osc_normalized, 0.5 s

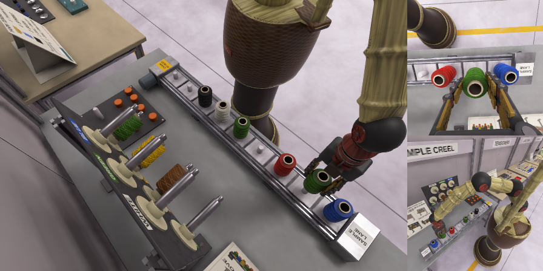R 230 641 156, 0 -1 -100, -30 95 -1, 55. Base. Camera 617 723 820, -19 -47 -86, -91 41 -2

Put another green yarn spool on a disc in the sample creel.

[-0.003, -0.019, 0.012, 0.000, 0.000, 0.000, 0.38, 0.000, 0.000, 0.000]
